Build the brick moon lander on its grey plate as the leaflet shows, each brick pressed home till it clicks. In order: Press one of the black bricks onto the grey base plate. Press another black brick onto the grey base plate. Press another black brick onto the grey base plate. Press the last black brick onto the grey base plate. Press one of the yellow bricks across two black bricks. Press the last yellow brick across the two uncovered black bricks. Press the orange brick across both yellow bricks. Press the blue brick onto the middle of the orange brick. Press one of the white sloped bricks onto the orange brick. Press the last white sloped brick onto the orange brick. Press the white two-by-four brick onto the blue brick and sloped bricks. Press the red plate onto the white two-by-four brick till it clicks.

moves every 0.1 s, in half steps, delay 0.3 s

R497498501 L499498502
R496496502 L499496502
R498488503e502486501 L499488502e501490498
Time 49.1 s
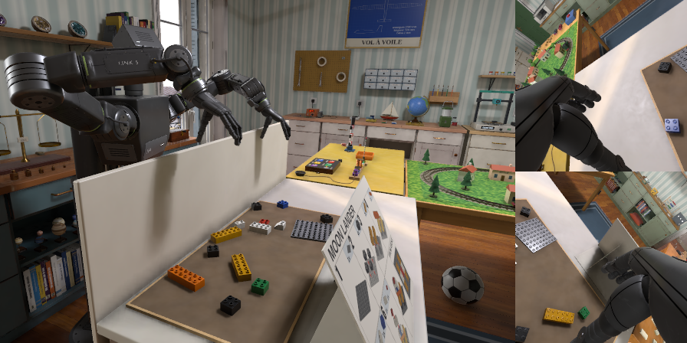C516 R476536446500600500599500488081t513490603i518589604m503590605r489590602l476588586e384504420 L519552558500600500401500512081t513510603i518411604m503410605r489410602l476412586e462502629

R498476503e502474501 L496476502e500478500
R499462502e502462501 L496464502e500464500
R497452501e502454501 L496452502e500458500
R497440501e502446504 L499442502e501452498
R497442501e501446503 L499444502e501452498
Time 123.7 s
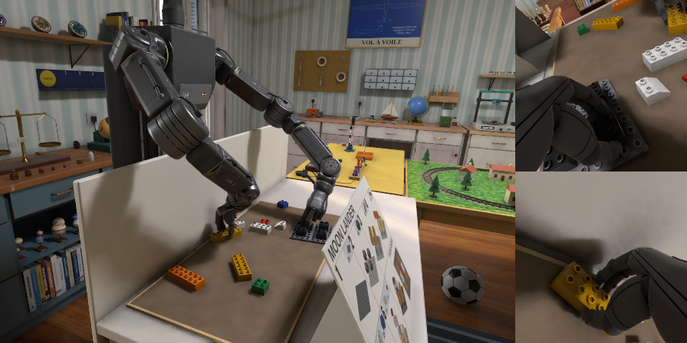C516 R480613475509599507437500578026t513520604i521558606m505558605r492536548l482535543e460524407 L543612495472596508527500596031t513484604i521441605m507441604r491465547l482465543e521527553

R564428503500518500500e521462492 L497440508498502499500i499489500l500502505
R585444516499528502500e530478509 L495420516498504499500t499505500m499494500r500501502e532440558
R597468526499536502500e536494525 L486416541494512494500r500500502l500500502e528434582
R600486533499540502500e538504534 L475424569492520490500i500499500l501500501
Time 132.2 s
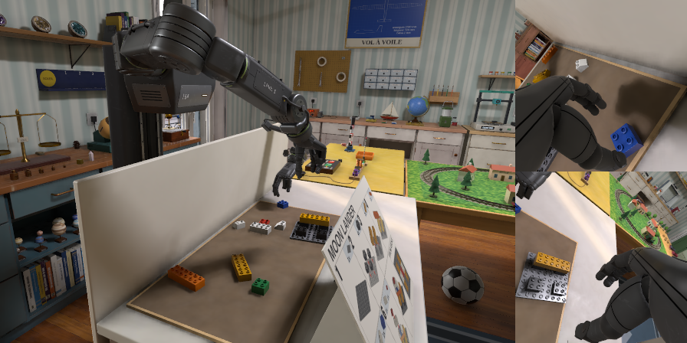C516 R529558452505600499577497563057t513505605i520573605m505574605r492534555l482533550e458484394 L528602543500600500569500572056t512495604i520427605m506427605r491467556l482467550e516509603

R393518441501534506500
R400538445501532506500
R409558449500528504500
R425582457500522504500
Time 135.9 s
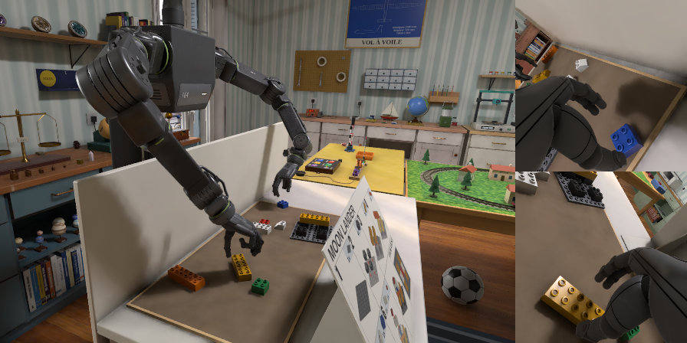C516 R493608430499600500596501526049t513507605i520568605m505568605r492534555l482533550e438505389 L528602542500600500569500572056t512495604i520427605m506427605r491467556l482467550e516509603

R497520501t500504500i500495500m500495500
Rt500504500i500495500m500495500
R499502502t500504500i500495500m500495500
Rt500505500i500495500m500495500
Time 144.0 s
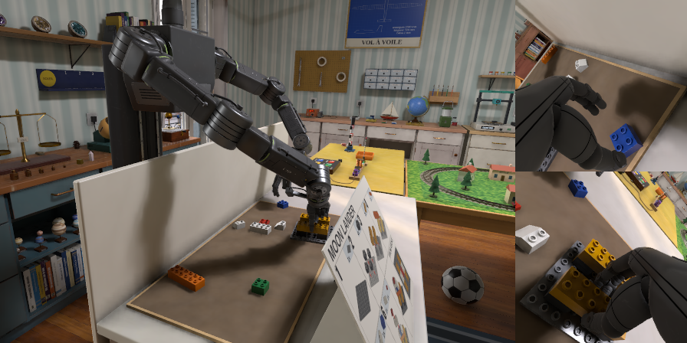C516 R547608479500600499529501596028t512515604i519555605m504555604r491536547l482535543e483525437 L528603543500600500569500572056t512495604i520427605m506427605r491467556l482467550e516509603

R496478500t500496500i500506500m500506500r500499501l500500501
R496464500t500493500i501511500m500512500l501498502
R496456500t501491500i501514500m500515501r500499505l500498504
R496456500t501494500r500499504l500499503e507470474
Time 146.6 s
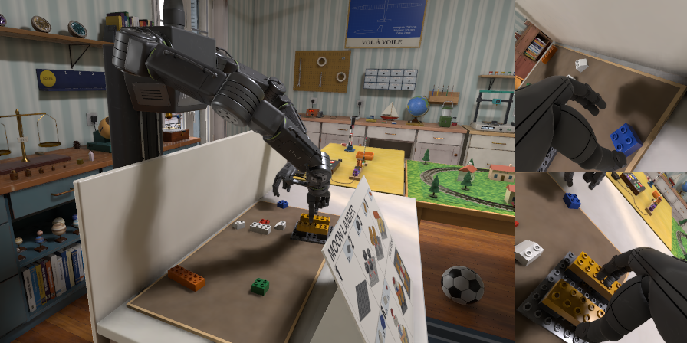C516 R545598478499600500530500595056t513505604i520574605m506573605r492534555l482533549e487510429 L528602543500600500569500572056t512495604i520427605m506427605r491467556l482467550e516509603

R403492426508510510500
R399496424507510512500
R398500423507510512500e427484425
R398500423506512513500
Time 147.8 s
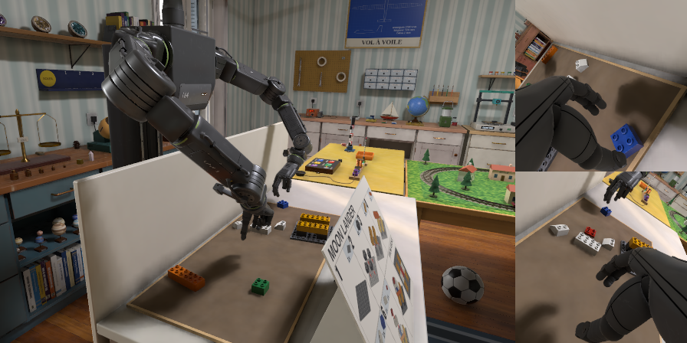C516 R494596439482597513549497587056t513505604i520574605m506573605r492534555l482533549e443503390 L528602542500600500569500572056t512495604i520427605m506427605r491467556l482467550e516509603

R400502426504510512500
R403514433504510512500
R410526445502508511500
R429532462502506508500
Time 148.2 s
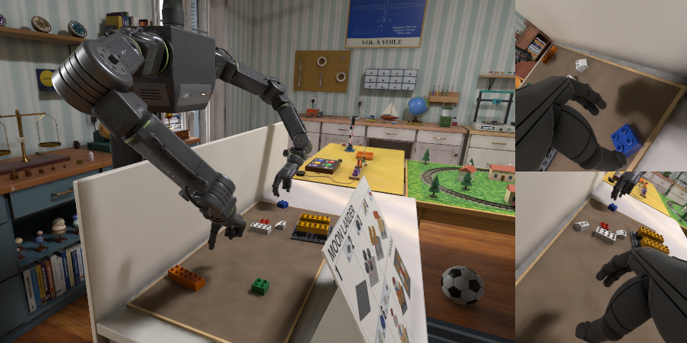C516 R475596425476596518555498583056t513505604i520574605m506573605r492534555l482533549e427501386 L528602542500600500569500572056t512495604i520427605m506427605r491467556l482467550e516509603

R452530479501504506500
R475520491
hold
hold
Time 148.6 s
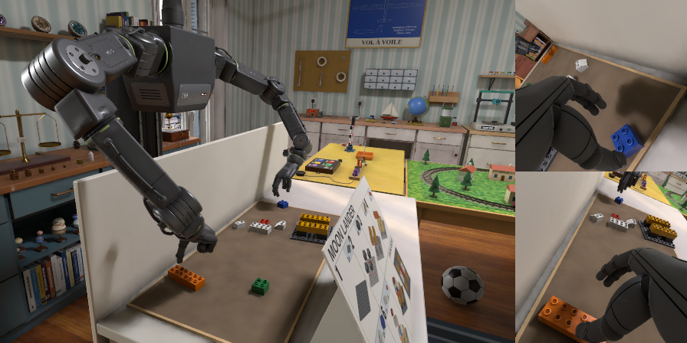C516 R462601417472594521559500581056t513505604i520574605m506573605r492534555l482533549e419501386 L528602542500600500569500572056t512495604i520427605m506427605r491467556l482467550e516509603

hold
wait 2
R501500503
R500500504
hold
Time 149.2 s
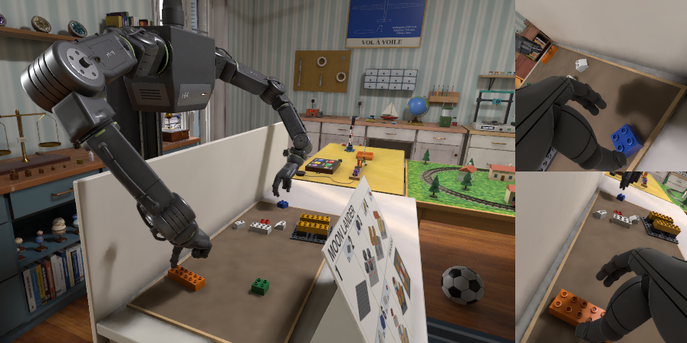C516 R460602417472594521559500581056t513505604i520574605m506573605r492534555l482533549e419502386 L528602542500600500569500572056t512495604i520427605m506427605r491467556l482467550e516509603

hold
R499498502
hold
hold
R499516502t500506500i500495500m500495500
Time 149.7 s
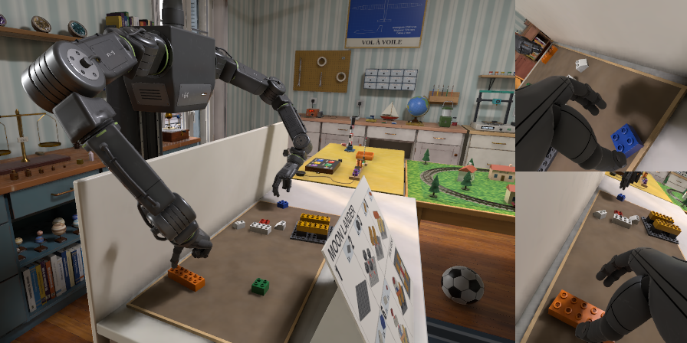C516 R461602417472594521559500581056t513505604i520574605m506573605r492534555l482533549e419502386 L528602542500600500569500572056t512495604i520427605m506427605r491467556l482467550e516509603

R496532502500498500500
R496542502t500506500i500495500m500495500
R498542503t500505500i500495500m500495500
R499538502t500504500i500495500m500495500
R499534502t500504500i500495500m500495500
R497522501t500504500i500495500m500495500
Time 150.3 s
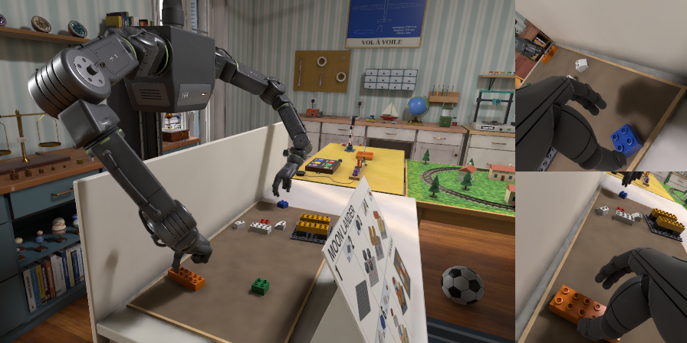C516 R460608417471594521558500581045t513511604i520568605m505568605r492534555l482533549e422506387 L528602542500600500569500572056t512495604i520427605m506427605r491467556l482467550e516509603

Rt500504500i500495500m500495500
Rt500504500i500495500m500496500
R499498502t500504500i500495500m500496500
Rt500499500i501500500m499500500
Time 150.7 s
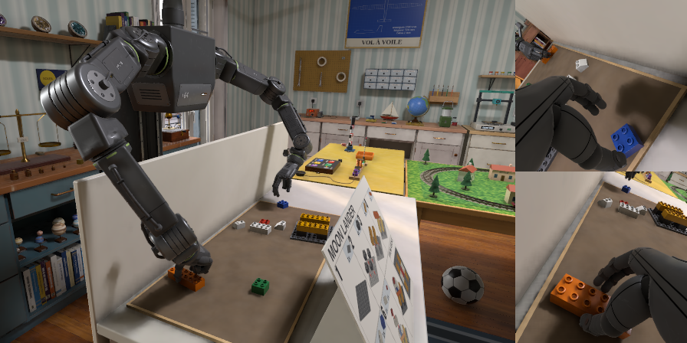C516 R460614417471594521558500581033t513516604i520562605m505561605r492534555l482533549e424510389 L528602542500600500569500572056t512495604i520427605m506427605r491467556l482467550e516509603

R499500502t500510498i500496499m500496499r500500499
Rt501521494i499491497m500491496r500500497l501500498
Rt503528491i498487496m500487495
hold
Rt503527491i498486496m499487495r500500498l500500498
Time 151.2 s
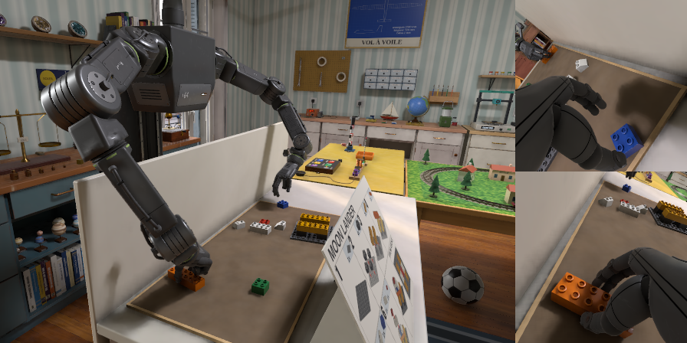C516 R460614417471594521558500581027t513519604i520558605m505559605r492534554l482533549e424510389 L528602542500600500569500572056t512495604i520427605m506427605r491467556l482467550e516509603

Rr500500498
R500496500r500500498l500500498
R500484500
R502466501r500500498l501501498
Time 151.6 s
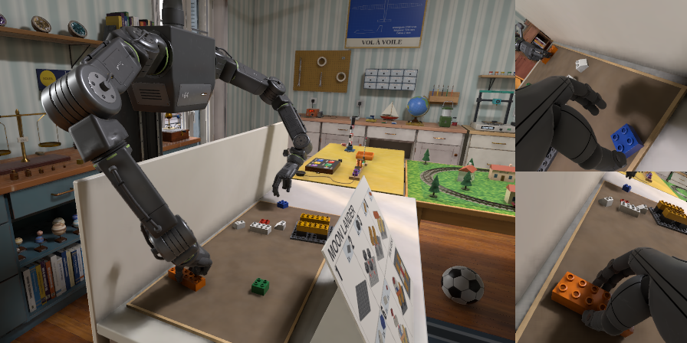C516 R460614418471594521558500581026t513519604i519558605m505558605r492534552l482533547e424510389 L528602542500600500569500572056t512495604i520427605m506427605r491467556l482467550e516509603

R504436500
R511412502500502500500
R524396511500508500500r500501498l500501499
R538394522498514499500
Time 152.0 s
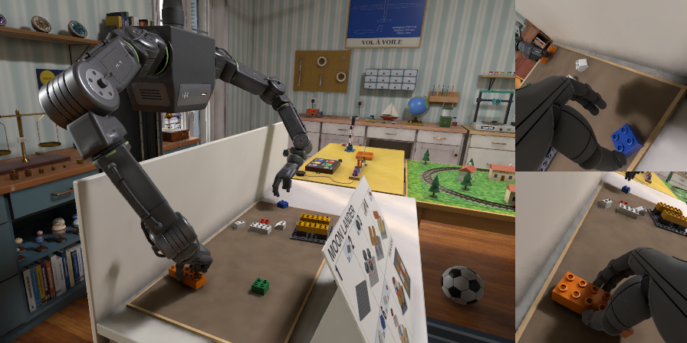C516 R461610417471594520558500581026t513519604i519558605m505558605r492534550l482534545e422506387 L528602542500600500569500572056t512495604i520427605m506427605r491467556l482467550e516509603

R556406538497520498500
R571422552497528498500
R584446566497534498500
R590468574498538496500r499501499l500500499
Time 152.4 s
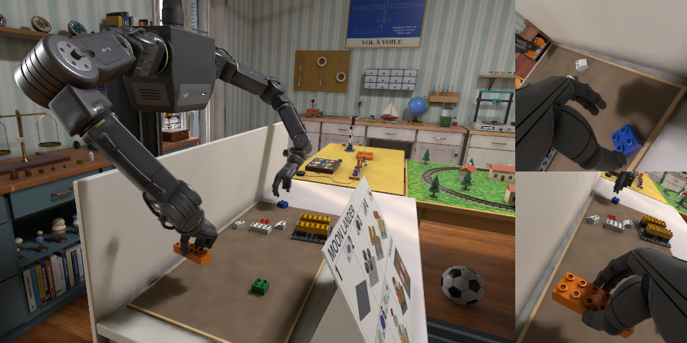C516 R466592420473594521563501578026t513519604i519558605m505558605r492535548l482535543e415497386 L528602542500600500569500572056t512495604i520427605m506427605r491467556l482467550e516509603

R592486578498540496500e569504499
R592494578498540496500
R592496578498540496500e594506508
R593496581498540496500e579532515
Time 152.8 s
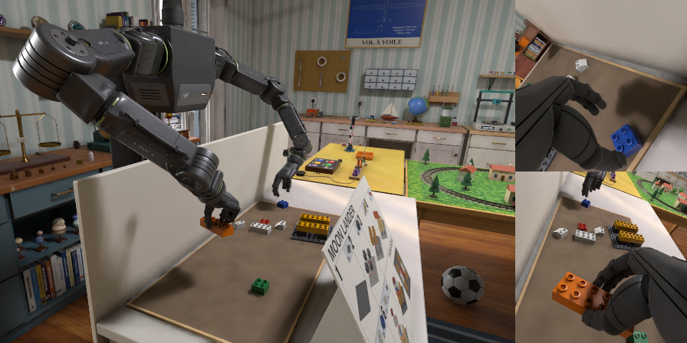C516 R482583431479595523578502563026t513519604i519558605m505558605r491535547l482535543e421496385 L528602542500600500569500572056t512495604i520427605m506427605r491467556l482467550e516509603

R592498583500540496500e563562524
R593498581500542496500e554580530
R595500578502544494500e556584538
R596500576500544496500
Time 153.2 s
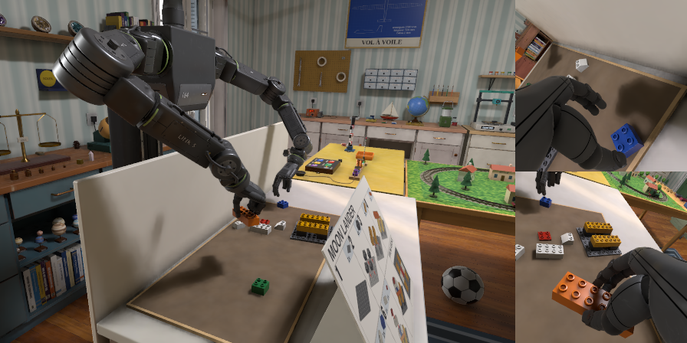C516 R499583445486596526591502542026t513519604i519558605m505558605r491536547l482535542e436501387 L528602542500600500569500572056t512495604i520427605m506427605r491467556l482467550e516509603

R595500578502544497500
R594500579504542498500
R594502579504542498500
R594506576504542498500
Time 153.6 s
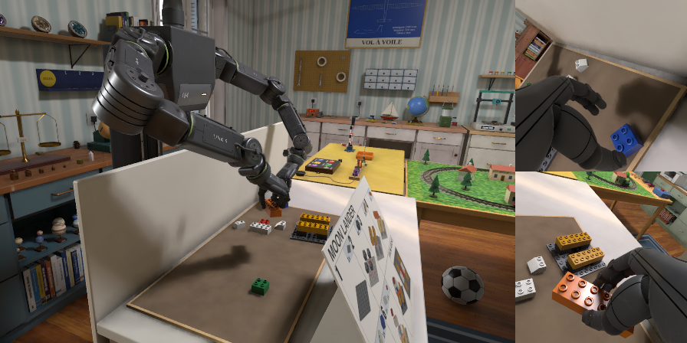C516 R517583460495596529598500518026t513519604i519558605m505558605r491536547l482535542e447515395 L528602542500600500569500572056t512495604i520427605m506427605r491467556l482467550e516509603

R590520574506542499500e571560593
R583536570506538499500e567554600
R570558561504532500500
R555574547503526499500
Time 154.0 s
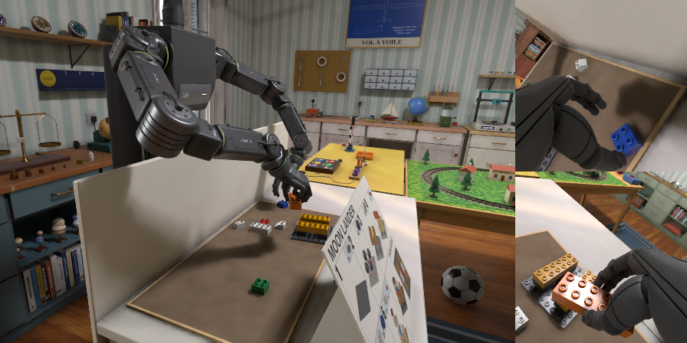C516 R537584476504595532599500489026t513519604i519558605m505558605r491536547l482535542e460527410 L528602543500600500569500572056t512495604i520427605m506427605r491467556l482467550e516509603

R533570530502518501500
R516556515500512500500
R506534506
hold
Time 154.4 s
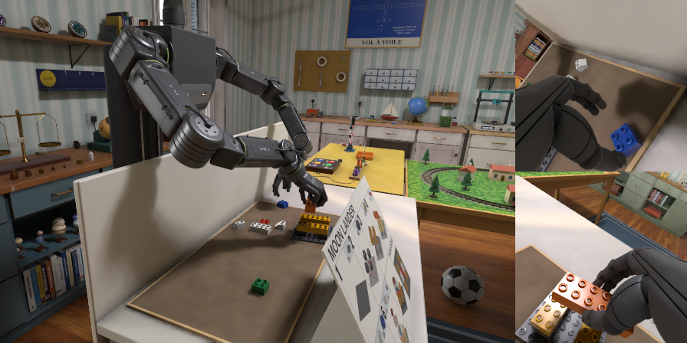C516 R548595485509594534596500473026t513519604i519558605m505558605r491536547l482535542e468535426 L528602543500600500569500572056t512495604i520427605m506427605r491467556l482467550e516509603

hold
hold
hold
hold
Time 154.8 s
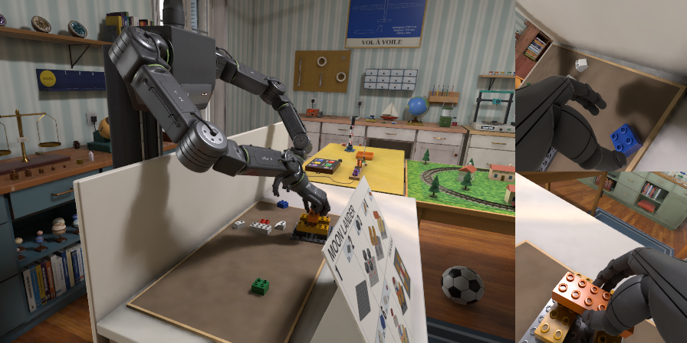C516 R550599486510594533596500470026t513519604i519558605m505558605r491536547l482535542e468537429 L528602543500600500569500572056t512495604i520427605m506427605r491467556l482467550e516509603

hold
R495498497
hold
hold
R497500498
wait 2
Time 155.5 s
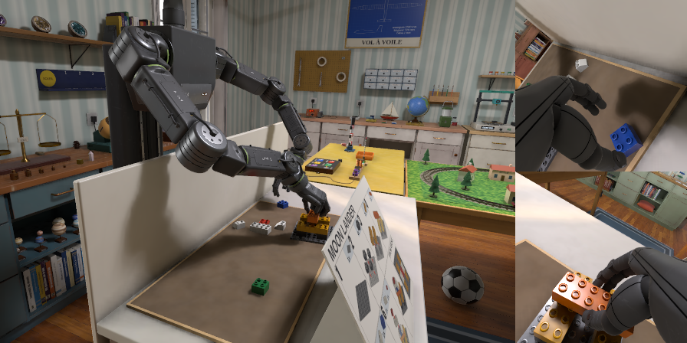C516 R549599486510594533596500470026t513519604i519558605m505558605r491536547l482535542e468537429 L528602543500600500569500572056t512495604i520427605m506427605r491467556l482467550e516509603

R498504499500498500500 L498508499t500497500i500503500m500503500
R499510497501496498500 L499520497t500494500i500505500m500505500
R498512499501496498500 L500530496i500505500m500505500
R498510499 L500534496t500495500i500505500m500505500
R497506501500498500500 L498534499t500495500i500505500m500505500
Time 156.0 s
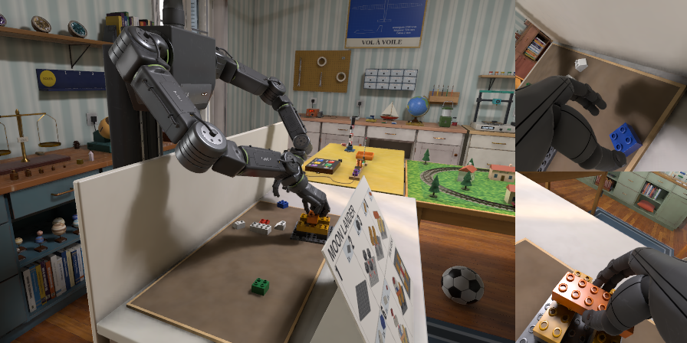C516 R549600486510594534596500471026t513519604i519558605m505558605r491536547l482535542e468538429 L528604543500600500569500572051t512493604i520429605m506429605r491467556l482467550e516510602

R499502502 L498532499i500505500m500505500
R500500500 L498526499t500496500i500505500m500505500
R499500497 L498522499t500496500i500505500m500505500
R498502496 L498514499t500496500i500505500m500505500
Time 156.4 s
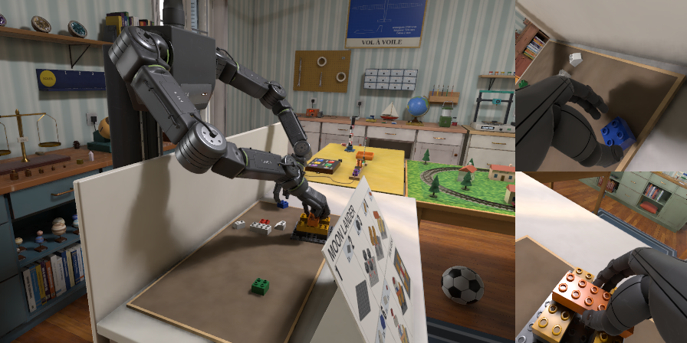C516 R549602486510594534596500473026t513519604i519558605m505558605r491536547l482535542e468538430 L529611542500600500569500572038t513486604i520436605m506436605r491467556l482467550e516515599

R496502495 L498506499t500496500i500505500m500505500
R494502498 Lt500496500i500505500m500505500
Lt500495499i500502499m500503499
Lt501484496i499507498m499507497r500500498l501500498
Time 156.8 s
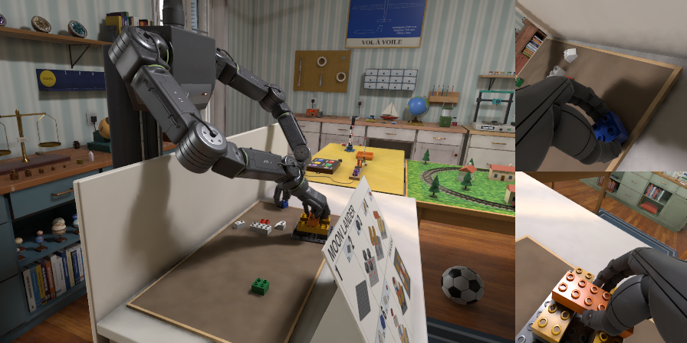C516 R549602486510594534596500473026t513519604i519558605m505558605r491536547l482535542e468538430 L529614542500600500569500572030t513483604i520441605m506441606r491467556l482467550e516517598

R497502501 L498502499t502474492i498511496m499511495
Lt503472491i498513496m499513495r500500497
R498502499 Lt503472491i499514496m499514495l501500498
Rt501527490i499486496m500487496 Lr500500498
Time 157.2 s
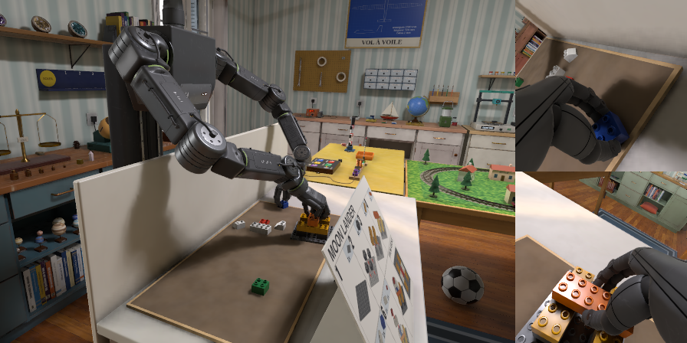C516 R549602486510594534596500473026t513519604i519558605m505558605r491536547l482535542e467538430 L529614542500600500569500572026t513481604i519443605m505443605r491467554l482467549e516517598

Lr500500498l500500498
Lt503472490m500513495r500500498l500500498
Rt502530488i498485495m499486494
R497504501t502533487i498483495m499485494 Lr500500498l500499498
R497506501t502533486m499484494
R497508501
R497510501 Lr500499498l500499498
R497514501
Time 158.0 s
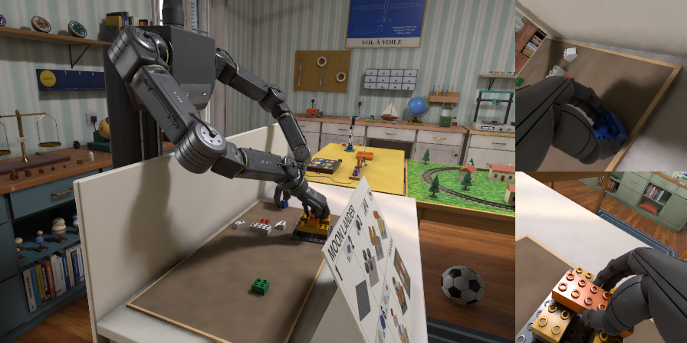C516 R549602485510594534596500473026t513520604i520558605m506558605r491536547l482535542e468538430 L529614542500600500569500572026t513481604i520443605m505443605r492467549l482466544e516517598

R498520499
R498522499
R497522501 Lr500499500
R497522501
hold
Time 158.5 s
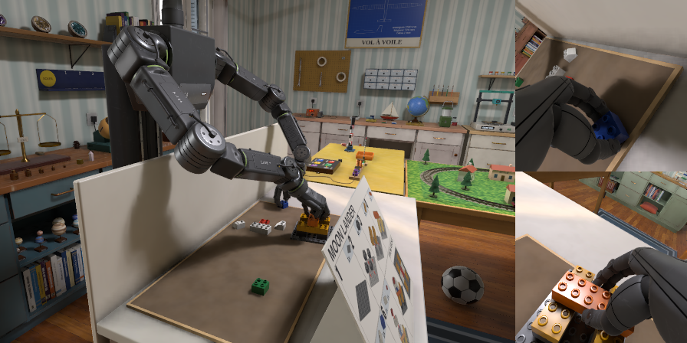C516 R549603485510593534596500473026t514520604i520558605m506558605r491536547l482535542e467539430 L529614542500600500569500572026t513481604i520443605m505443605r492466548l482465543e516517598

hold
R497512501t502526491i498487496m498488495e505498503 Lr500499499
R497506501t500509498i499496499m499496499
R497502501t500499500i500501500m501500500
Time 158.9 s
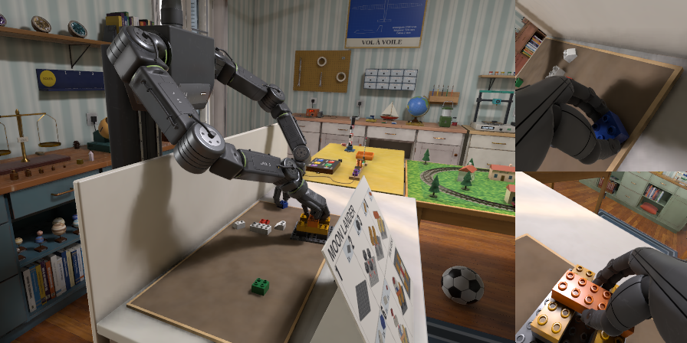C516 R549603485510593534596499473026t514520604i520558605m507557604r491536547l482535542e467539431 L528614542500600500569500572026t513481604i520443605m505443605r492465548l482465543e516517597

R497500501t500499500i500501500m501501500 L500498500
R497496501t500499500i500502500m500502500 L499484502e504488505
R497490501t500499500i500502500m500502500 L498466499e508474510
R497476501t500495500i500505500m500506500r500499501l500500501 L502442485500496500500
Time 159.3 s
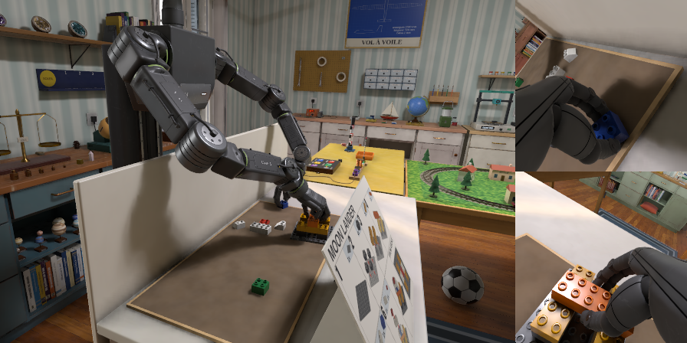C516 R549603485510594534596500473030t514517604i520559605m507559605r491536547l482535542e468538430 L529614542500600500569500572026t513481604i520443605m505443605r492464547l482465543e516517598

R494462498t499490500i500510500m500511500r500498503l500499503 L508426465500492500500
R482442491496496500500t499489500i500512500m499512500r500499505l500498505 L521432433500484500500
R468430480488490500500l500499503 L530450408500478500500
R447438468478482500500i500504500r500500502e489460439 L535462389500474500500e534496439
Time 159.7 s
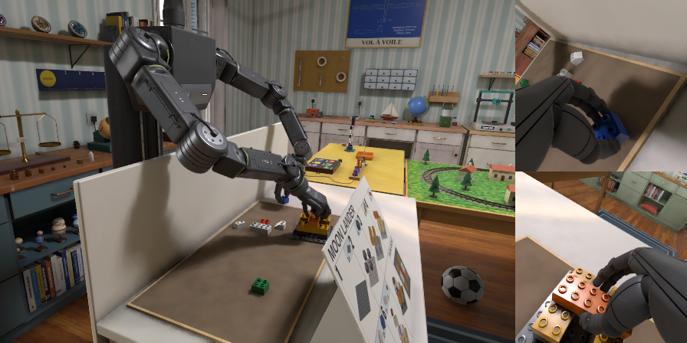C516 R549599486510594534596500473045t513510604i520567605m507568605r491534549l482534544e468537428 L530603538500600500567500574026t513481604i520443605m505443605r492464547l482465543e518511600

R429456459473476502500r500500502l501500501 L537466383500474500500e535496430
R420468454470472502500 L538466384500474500500e534494424
R417474452469470504500r500500502l500500501 L537468386498472499500e531496422
R416484453470470507500r500500502l500500501 L537466386498472499500e528496418
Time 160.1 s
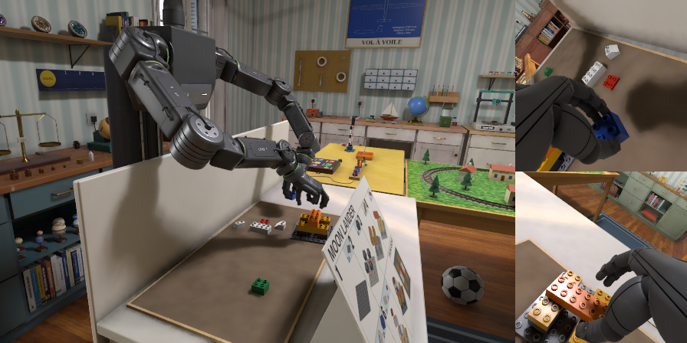C516 R541589480507597524598497482056t513505604i520573605m506573605r491534552l482533547e466531418 L536597522500600500556500583026t513481604i520443605m505443605r492464547l482465543e523509591

R422496455471472508500l501499502 L537468386498472499500e524494418
R442514468478478505500 L537480391498474499500e518502412
R465526480486486503500r500500501l500500501 L533494400499476497500
R482524491493494503500 L525512428499482497500
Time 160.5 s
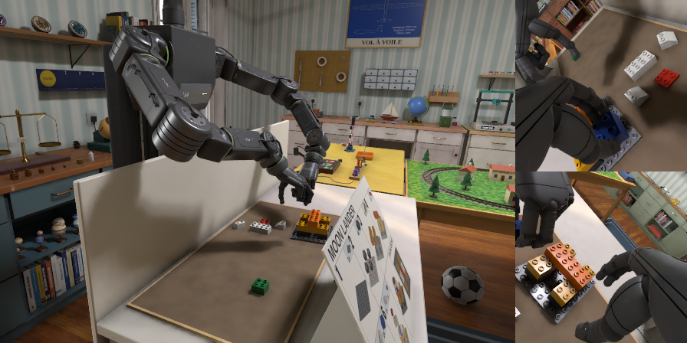C516 R527586471502600506600498500057t513504604i520574605m506574605r491534554l482533549e460525408 L543591501499600500541500591026t513481604i520443605m505443605r492464547l482465543e528508577

L514524456
L505522482498494499500
hold
hold
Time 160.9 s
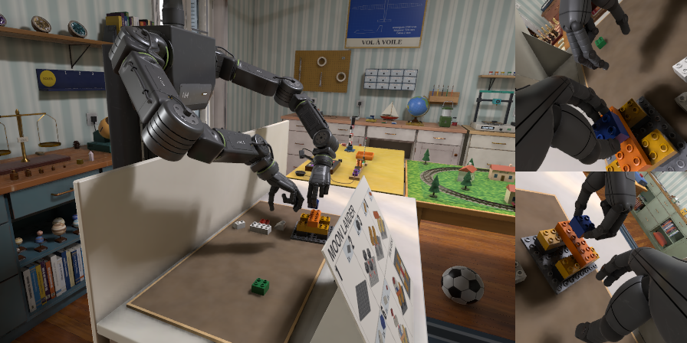C516 R522590468500600500600500506057t513504604i520574605m506574605r491534555l482533550e458525406 L548592486500600500530500595026t513481604i520443605m505443605r492464547l482465543e529510564

hold
hold
hold
R499498502 L498500503
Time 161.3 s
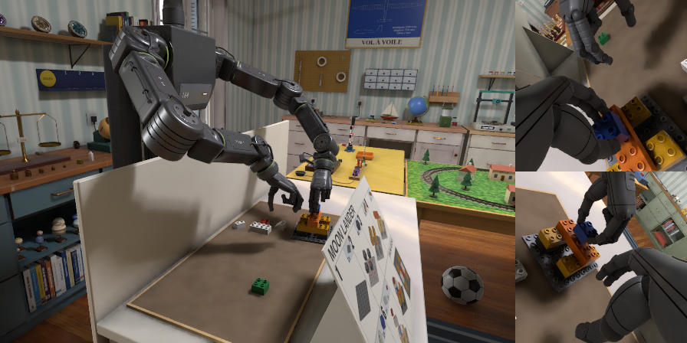C516 R522590468500600500600500506057t513504604i520574605m506574605r491534555l482533550e458525406 L549594485500600500529500596026t513481604i520443605m505443605r492464547l482465543e529511563

R501498503
hold
L499498502
hold
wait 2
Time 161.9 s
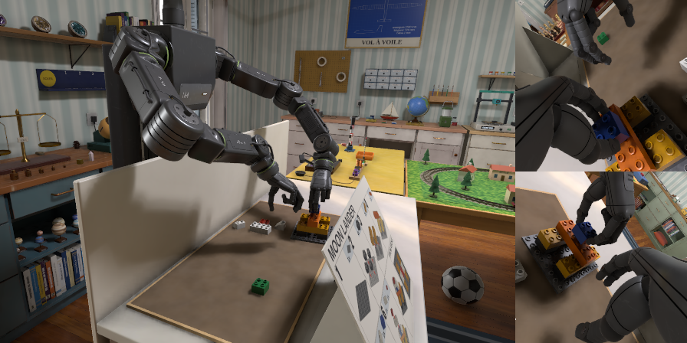C516 R522590469500600500600500506057t513504604i520574605m506574605r491534555l482533550e458525406 L549594486500600499529500596026t513481604i520443605m505443605r492464547l482465543e529512563

L500504500
L500510500
L500514500
L500512500
L500508500
L500502500
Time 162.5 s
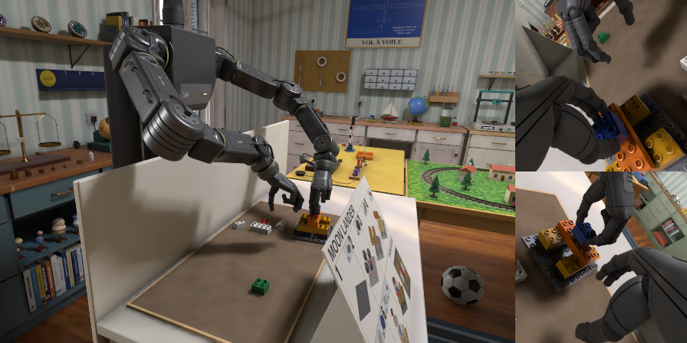C516 R522590469500600500600500506057t513504604i520574605m506574605r491534555l482533550e458525407 L549595485500600500529500596026t513481604i520443605m505443605r492464547l482465543e528513563

L498500499
L497500498
L494500501
hold
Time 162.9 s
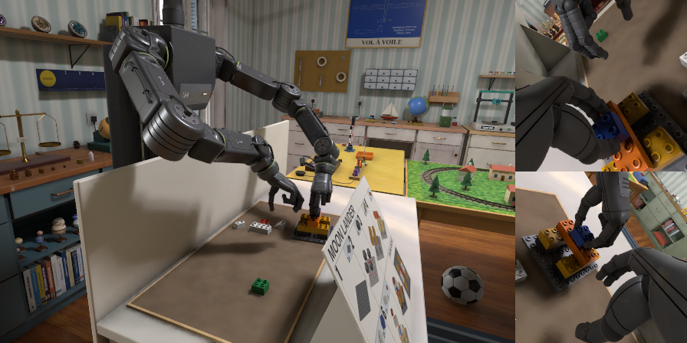C516 R522590469500600500600500506057t513504604i520574605m506574605r491534555l482533550e458525407 L549597485500600500529500596026t513481604i520443605m505443605r492464547l482465543e528514562

L497500505
L500502504
L500506504
L499510502t502473491i497515496
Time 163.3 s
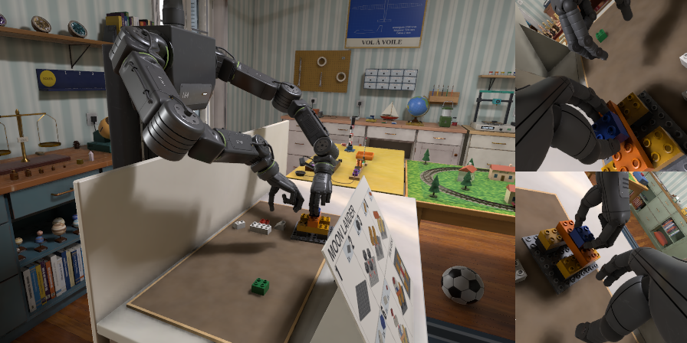C516 R522590469500600500600500506057t513504604i520574605m506574605r491534555l482533550e458525407 L549597485500600499529500596026t513481604i520443605m505443605r492464547l482465543e528514562

R499500502 L499514502
L499518502
L499518502
L499518502
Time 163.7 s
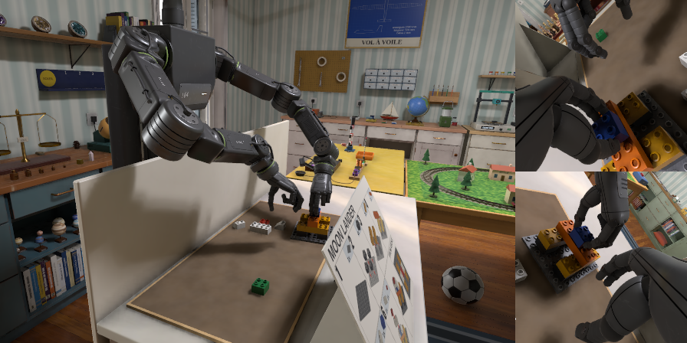C516 R522590469500600500600500506057t513504604i520574605m506574605r491534555l482533550e458525407 L549598485500600499529501596026t512481604i519443605m505443605r492464547l482465543e528515562

L499518502
hold
hold
R499488497 L499510502t501485497i500507498m500507498
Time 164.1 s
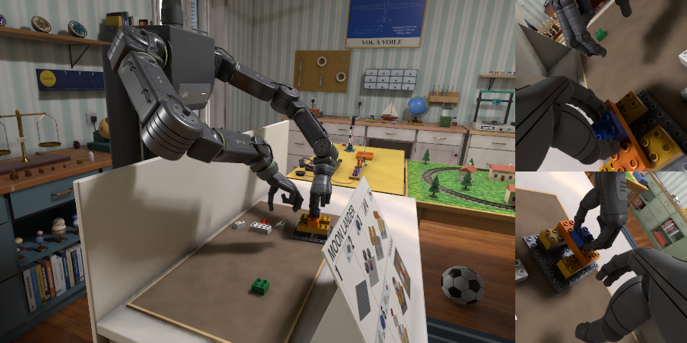C516 R522590469500600500600500506057t513504604i520574605m506574605r491534555l482533550e458525407 L549598485500600499529501596026t512481604i519443605m505443605r492464547l482465543e527516561

R498474492 L499504502t500499500i500500501m500500501
R491458473 L499500502t500501500i500499500m500499500
R481452452 L499498502t500501500i499498500m500498500
R471454430 L499494502t500502500
R465462414 L496488502t500502500i500498500m500498500
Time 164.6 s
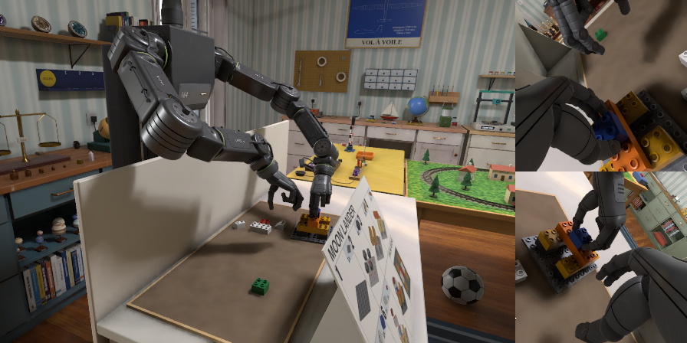C516 R522587468500600500600500506057t513504604i520574605m506574605r491534555l482533550e457523404 L549598485500600500529500596028t513483604i519442606m505442605r492464547l482465543e527515562

R464482411e437452450 L496476502t500507500i500492500m500492500r500500502l500500502e508480503
R468500420 L493466503t500511500i501487500m500487500r500501503l500501503
R478516446 L475462503500508500500i501489500m500488500r500502506l501502505
R488524471 L450464508500516500500t500505500r500500504l500501502
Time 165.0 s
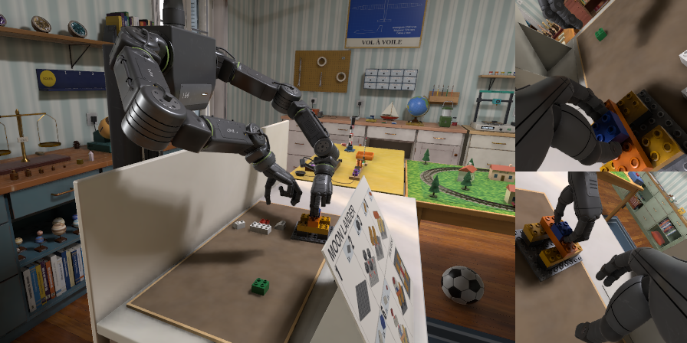C516 R517579455500600500600500506057t513504604i520574605m506574605r491534555l482533550e446515395 L549597485500600500529500596033t512485604i519439606m505440605r492464547l482465543e528514563

R495520490 L420480510500528500500r500500502l500500501
L399498514500534500500i500499500r500500502l500500501e502490515
L384512514502538501500e500498504
L382516514502540501500e499502497
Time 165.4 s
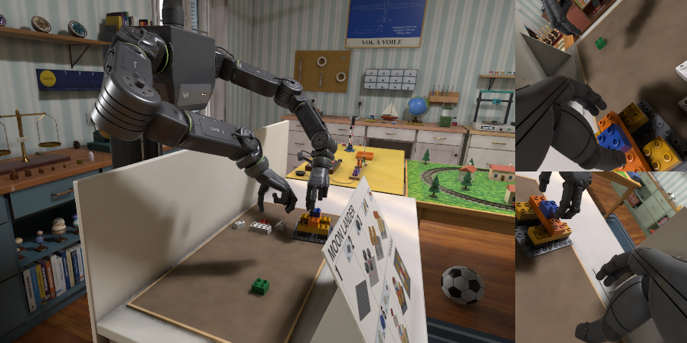C516 R514582445500600500600500506057t513504604i520574605m506574605r491534555l482533550e441513392 L544591486501600500535500594055t512495604i520427606m506427605r492465552l482467547e530508566

L382516514501540503500r500500502l500500501e499506490
L382516514499540502500l500500502
L382518514499538502500
L382522517500536500500
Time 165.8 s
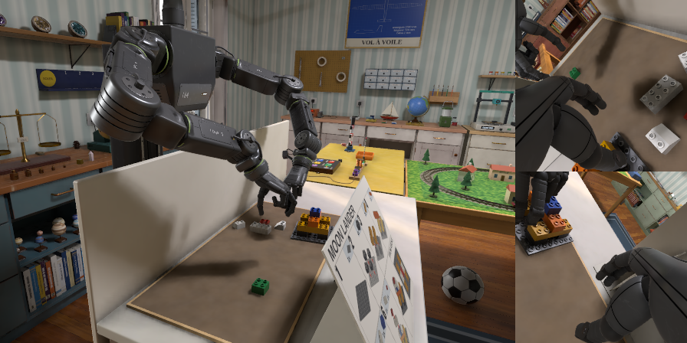C516 R514583445500600500600500506057t513504604i520574605m506574605r491534555l482533550e441513392 L523593488501600500556500583056t512495604i520427606m506426605r492466554l482467548e530508567

L393528519502530501500e496516473
L406534521500524500500e495518475
L427532517499516502500e494518480
L450526515
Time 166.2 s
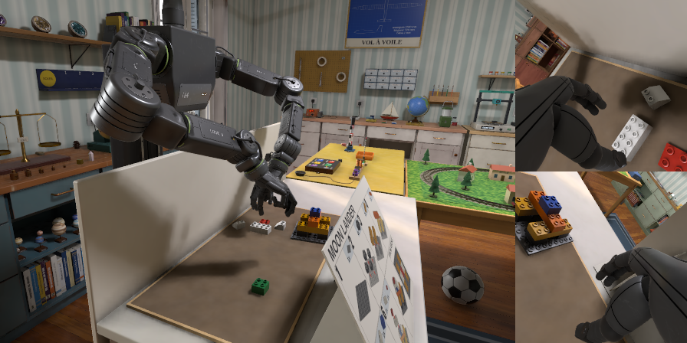C516 R514583445500600500600500506057t513504604i520574605m506574605r491534555l482533550e441513392 L502597491501600500574500568056t512495604i520427606m506426605r492466556l482467550e530510563

L472514511502504501500
hold
L496500502500500500500
hold
